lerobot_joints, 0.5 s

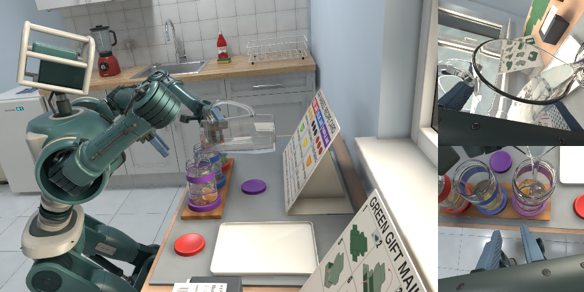R joints 124 25 -85 137 101 -94 119, 295 -69 201, 47 -6 -88, -12 -99 0, 31. L joints 106 18 -108 94 -140 -19 -27, 461 -169 249, 3 -100 -9, -3 9 -100, 101. Torso joints 264. Base. Camera 265 -1125 637, 17 90 -39, 96 -24 -12
{"right_j1.pos": 124.1, "right_j2.pos": 24.6, "right_j3.pos": -84.7, "right_j4.pos": 137.4, "right_j5.pos": 101.0, "right_j6.pos": -94.4, "right_j7.pos": 119.3, "right_grip.pos": 28, "left_j1.pos": 105.9, "left_j2.pos": 18.3, "left_j3.pos": -108.4, "left_j4.pos": 93.7, "left_j5.pos": -140.1, "left_j6.pos": -18.9, "left_j7.pos": -26.7, "left_grip.pos": 92, "t1.pos": 263.8, "forward.pos": 0.0, "left.pos": 0.0, "turn_left.pos": 0.0}

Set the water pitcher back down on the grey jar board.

{"right_j1.pos": 124.2, "right_j2.pos": 24.5, "right_j3.pos": -84.6, "right_j4.pos": 137.4, "right_j5.pos": 101.0, "right_j6.pos": -94.5, "right_j7.pos": 119.5, "right_grip.pos": 28, "left_j1.pos": 107.3, "left_j2.pos": 17.2, "left_j3.pos": -110.7, "left_j4.pos": 92.1, "left_j5.pos": -138.7, "left_j6.pos": -20.8, "left_j7.pos": -22.9, "left_grip.pos": 83, "t1.pos": 264.1, "forward.pos": -0.2, "left.pos": 0.0, "turn_left.pos": 0.0}
